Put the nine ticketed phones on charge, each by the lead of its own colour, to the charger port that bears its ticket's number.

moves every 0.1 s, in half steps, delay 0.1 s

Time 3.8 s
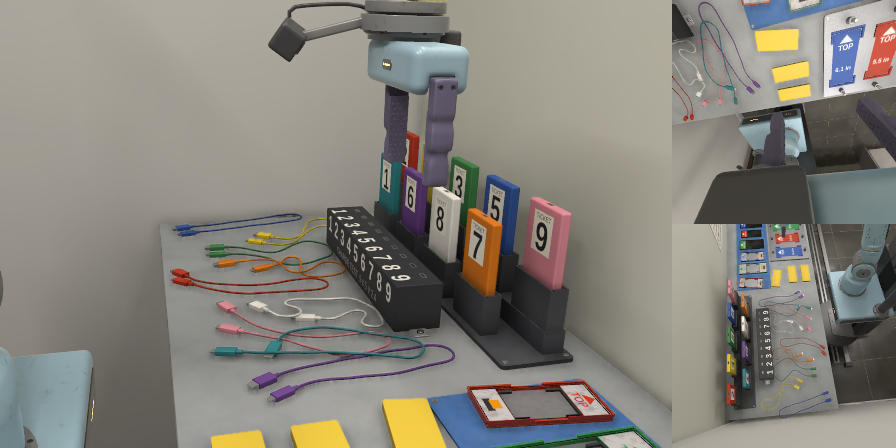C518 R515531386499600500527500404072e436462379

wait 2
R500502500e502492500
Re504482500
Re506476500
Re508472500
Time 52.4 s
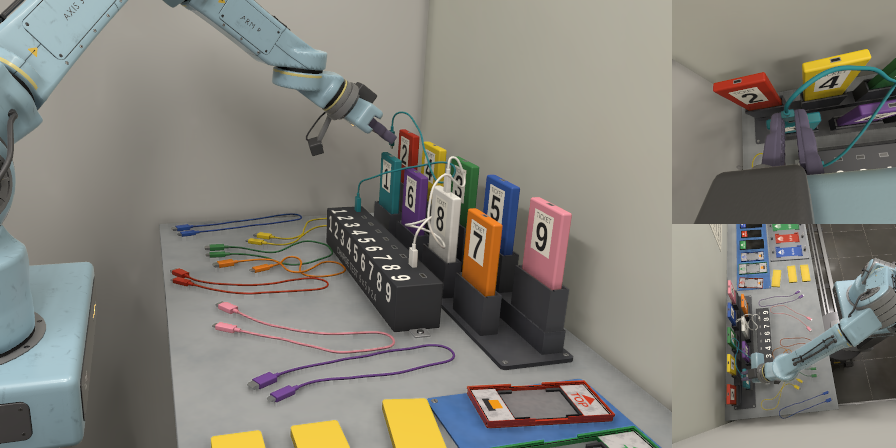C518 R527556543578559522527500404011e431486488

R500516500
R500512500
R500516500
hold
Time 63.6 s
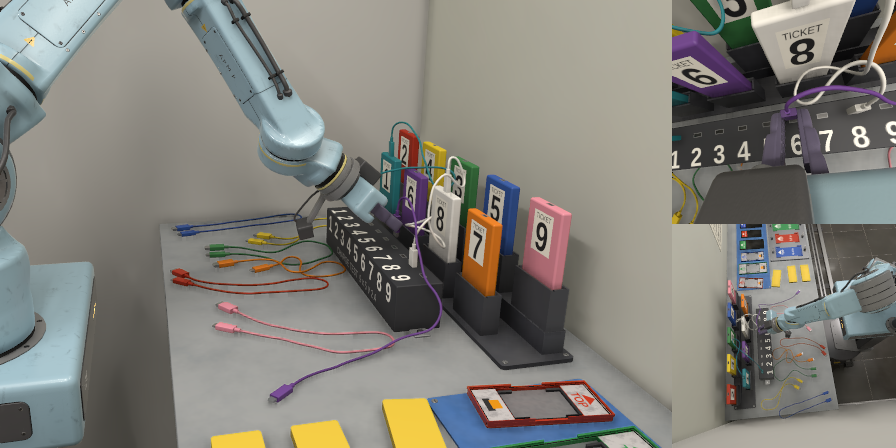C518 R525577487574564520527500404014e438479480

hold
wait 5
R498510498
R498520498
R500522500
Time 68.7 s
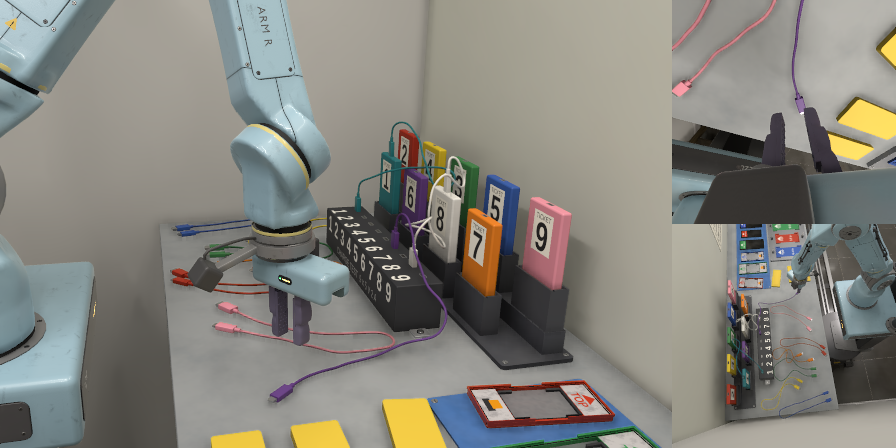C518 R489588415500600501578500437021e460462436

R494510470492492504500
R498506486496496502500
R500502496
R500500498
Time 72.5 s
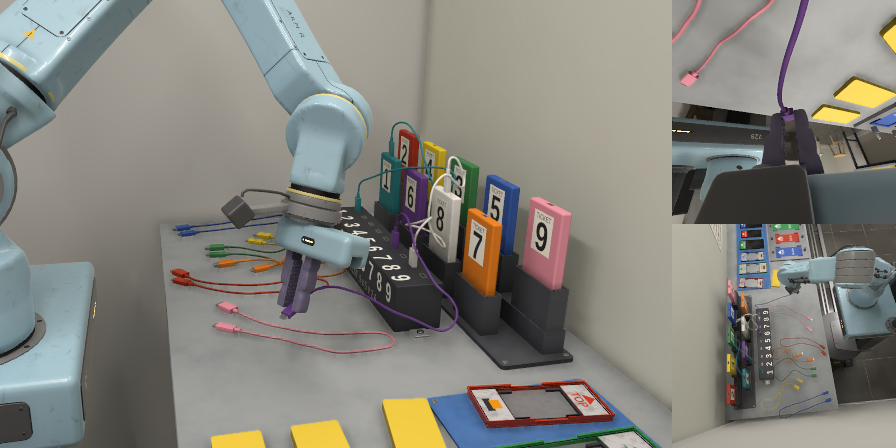C518 R491580424482596479574500433011e451474467

R528466600524516478500
R526466600522514476500
R528466600522514476500
R528466598522516474500
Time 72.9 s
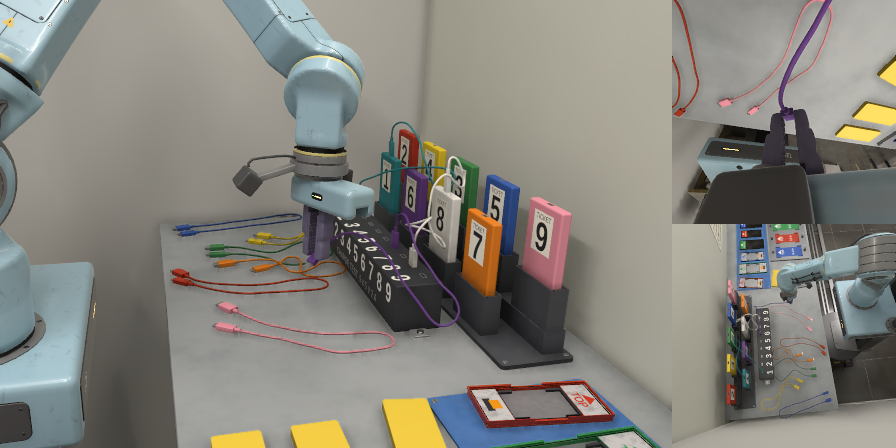C518 R497572445498600497566499425011e441466464

R528466598522516474500
R528464598520514474500
R528462598520516472500
R528464596520516472500
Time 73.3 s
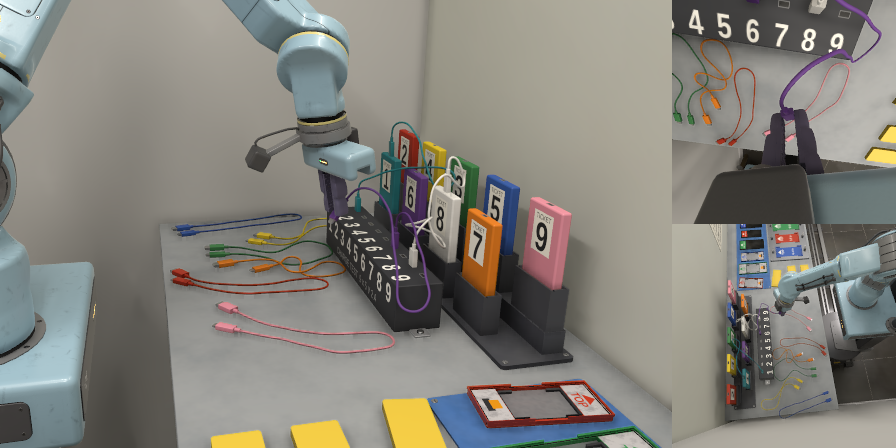C518 R503565467518598512557500418011e432462464

R528464596518516472500
R530464598516516470500
R528462596516514470500
R532464592516514470500
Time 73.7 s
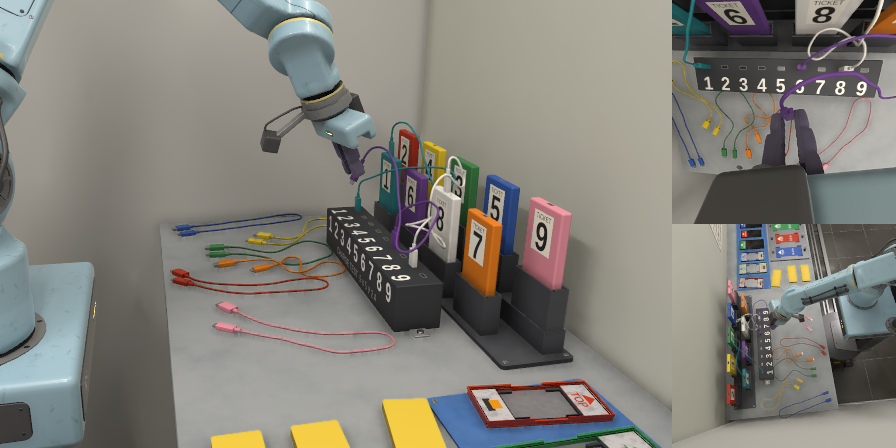C518 R510557488540589521546500411011e424463468

R536468588514516470500
R548480576512516468500
R558492560512514470500e524528526
R556502536510510476500
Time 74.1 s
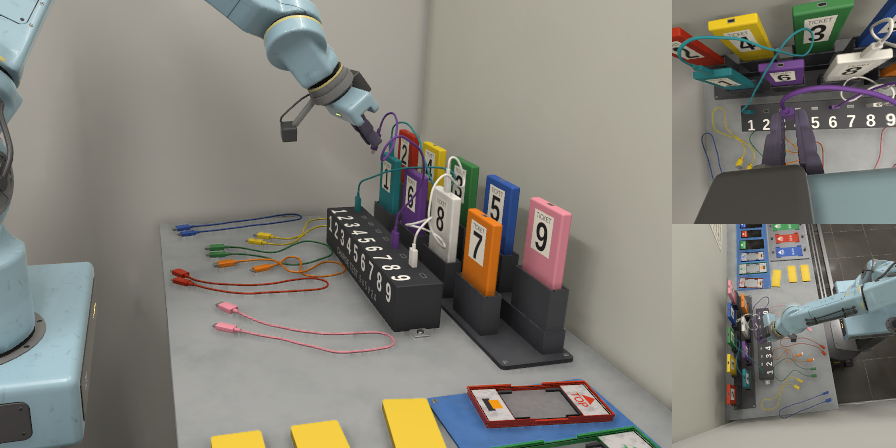C518 R518550507562575523536499407011e419470478

R544506518506508484500e562494476
R538506508504506488500e566490466
R536508510504506488500e564496470
R534510508504506490500e554504480
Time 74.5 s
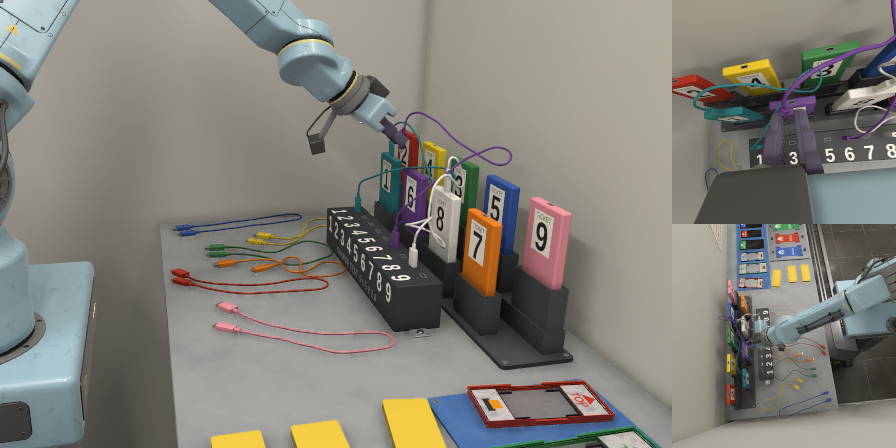C518 R529551513573564522529500404011e431470474

R524520508502504492500
R514526504
R504516502
R500504500
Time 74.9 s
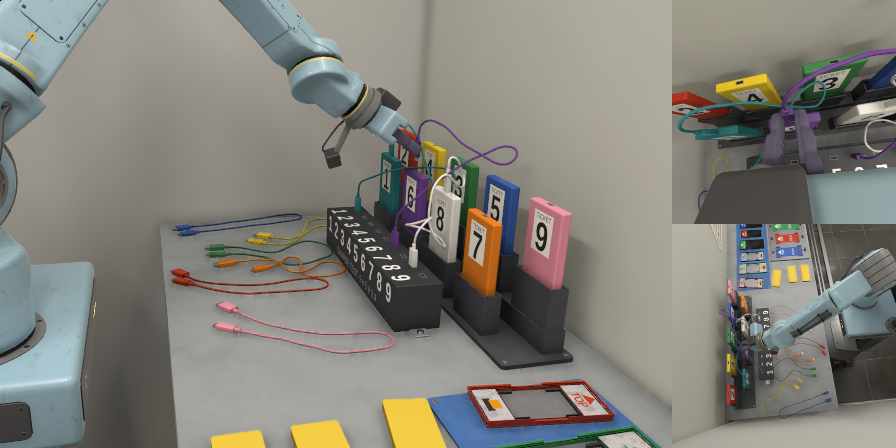C518 R534555514578559521526500404011e440472472

hold
hold
hold
hold
R500502498
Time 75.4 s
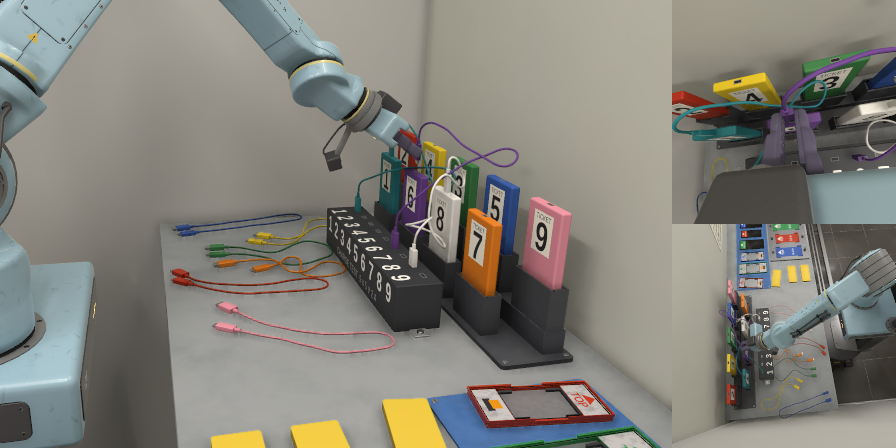C518 R534556514578559521526500404011e441472472

hold
hold
hold
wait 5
R500508500
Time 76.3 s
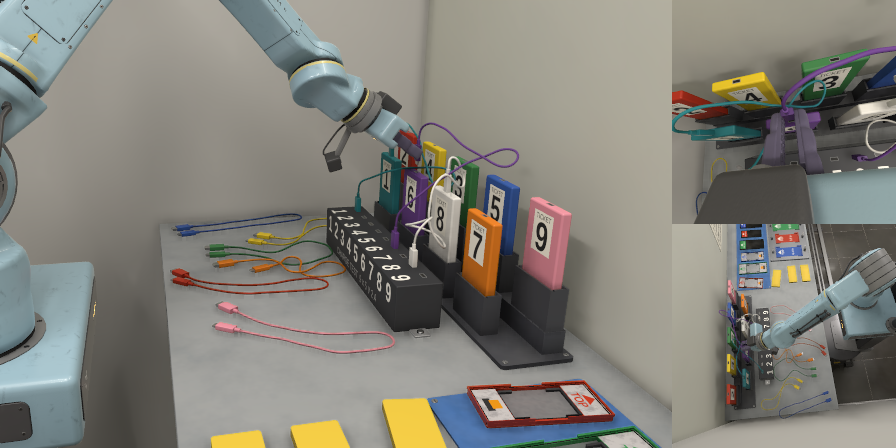C518 R534556514578559521527500404011e441472472

R500516500
R500518500
R498516500
R500514500
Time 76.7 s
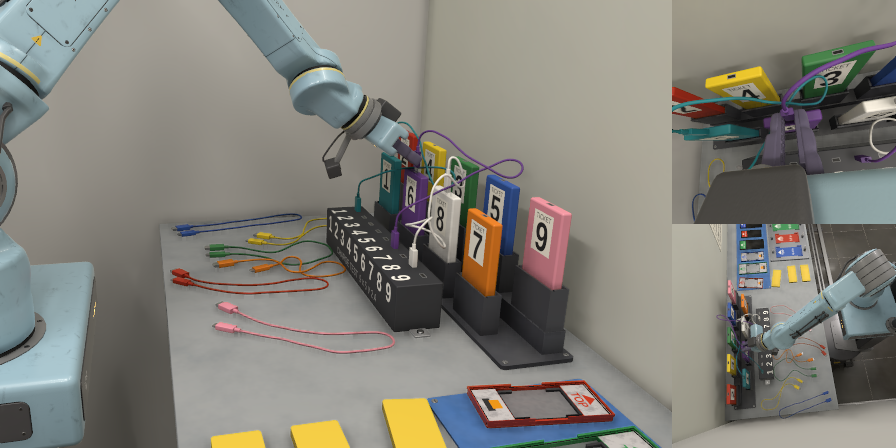C518 R534559514578559521527500404011e443473472

R500516500500500500500
hold
R500516500
hold
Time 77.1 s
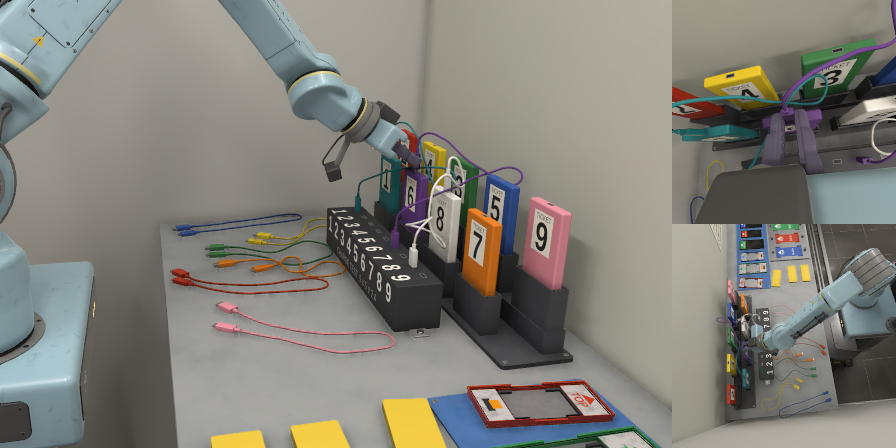C518 R534559514579557521526500403011e444474471

hold
hold
R500528500
R500540500
R500538500
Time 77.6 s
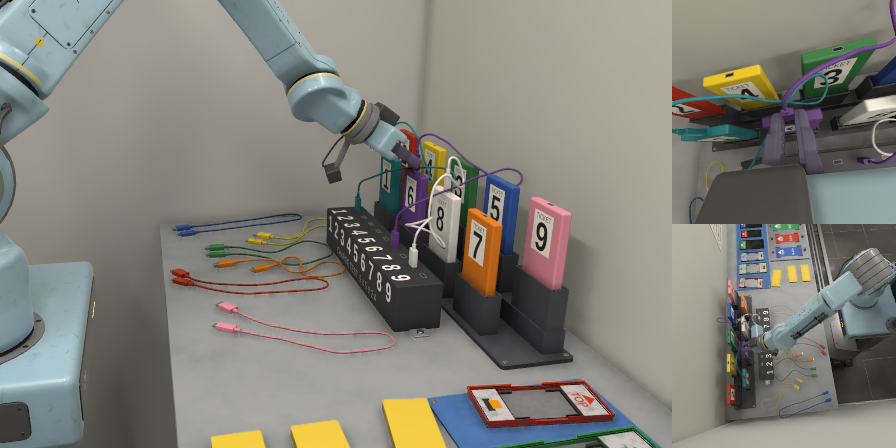C518 R534560514580556522526500403011e445474471

hold
R500518500
R500508500
R500504500
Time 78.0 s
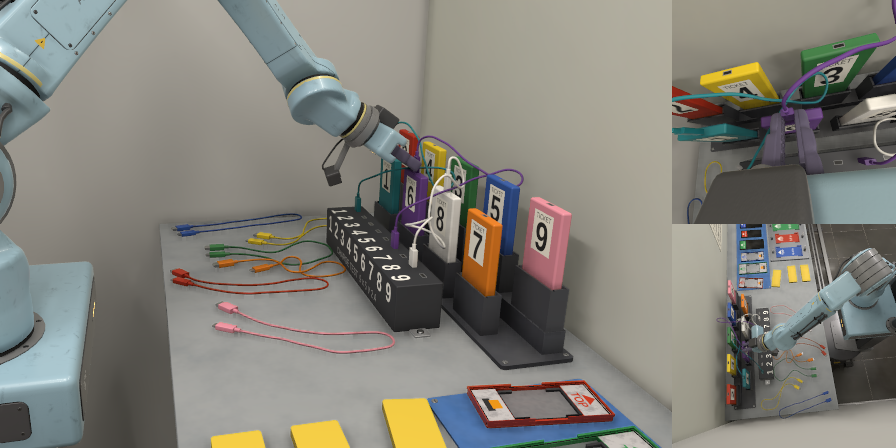C518 R534561514579557522526500404011e446474471

hold
hold
R498502502500500502510
R498500502
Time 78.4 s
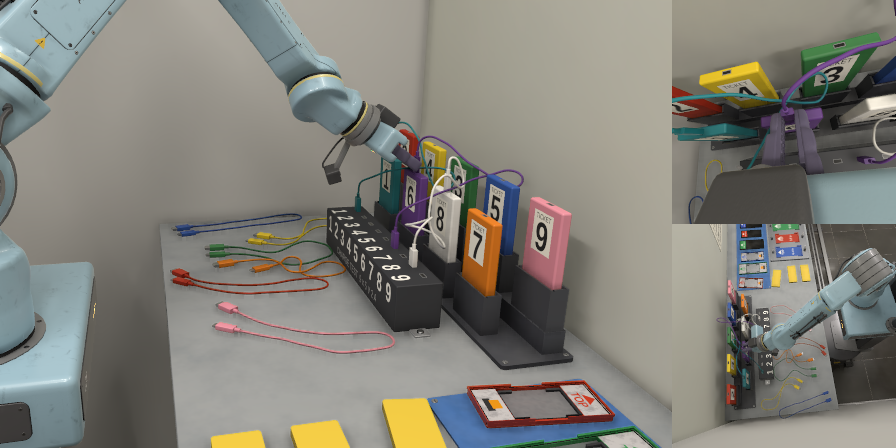C518 R534561514578558521526500404011e445474471

hold
hold
hold
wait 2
R482488496498500504500e476490502
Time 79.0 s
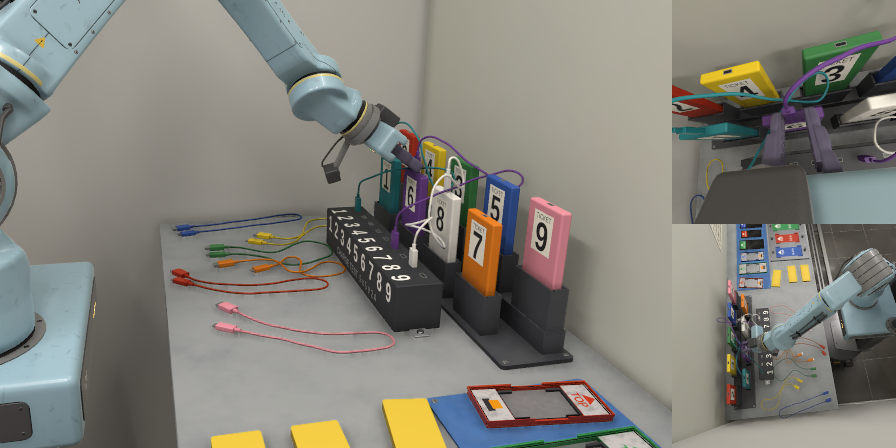C518 R534561514578559521526500404021e445474471

R466478492498500510500e454478502
R462474490498500510500
R468482490496500510500
R470484492496500510500e464484498
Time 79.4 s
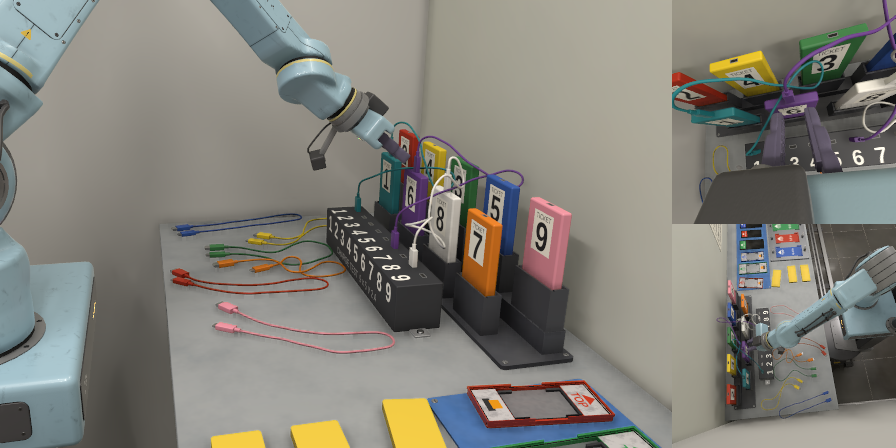C518 R528557512574564520526500404021e438470471

R468482494498498510500e486476476
R472484488498500510500e506468458
R462486488496500512500
R446490484494498520500
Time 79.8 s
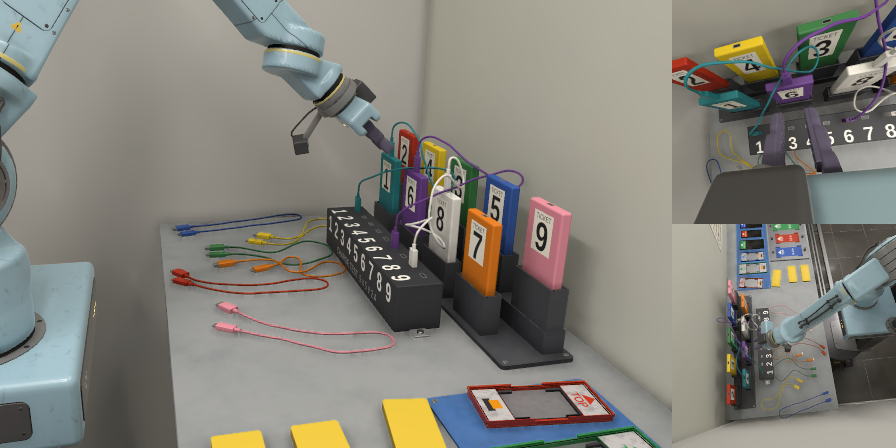C518 R521553511569570519527500404021e433465467

R432496480492496526500
R426510482490494530500
R420530486488494534500
R422546492488494538500
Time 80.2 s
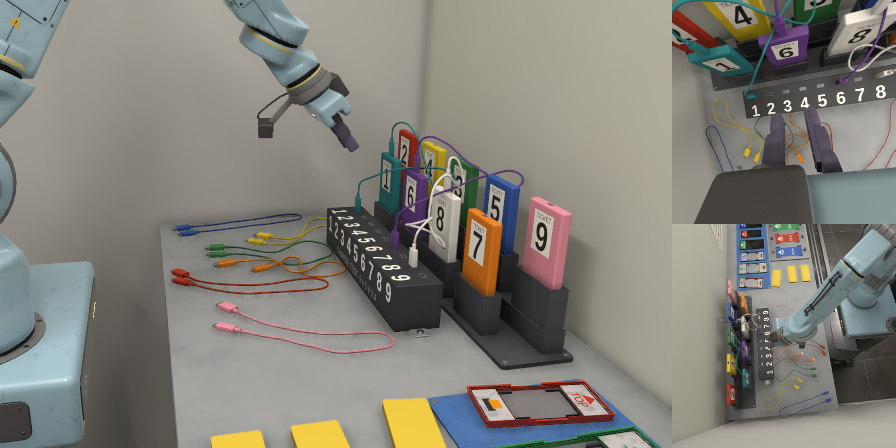C518 R506553507553583516529500404021e438458453

R426556496486494538500
R428562498486494536500
R428566498486494536500
R428564498486494536500
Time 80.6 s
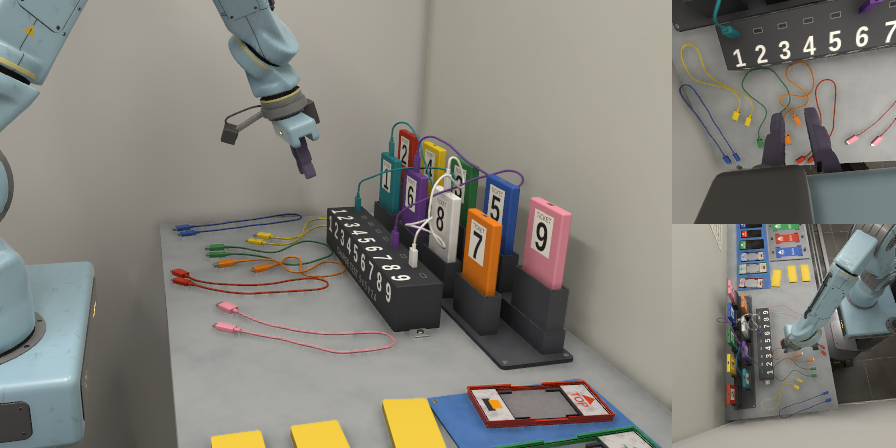C518 R489566506527596509533500406021e445459450

R428562498486494536500
R426562498486494536500
R428562498486494536500
R432558498486494534500
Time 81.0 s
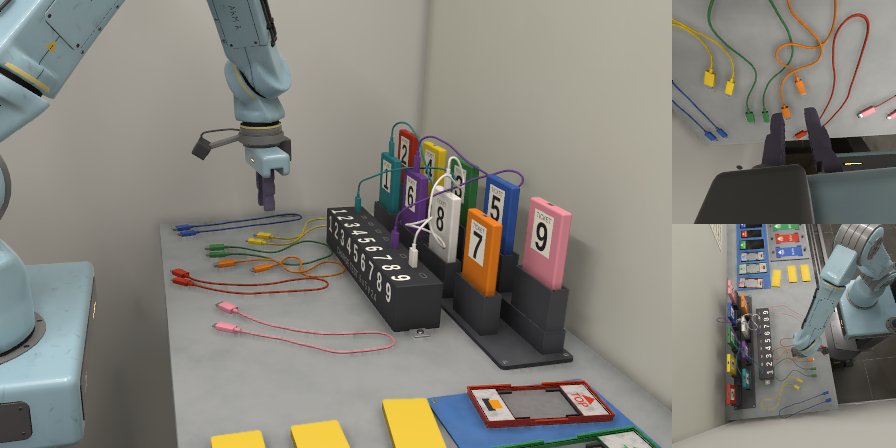C518 R473579506501600500538500407021e454466453

R434552498486496532500
R448540498490496526500
R466528500494498518500
R482516500496498510500
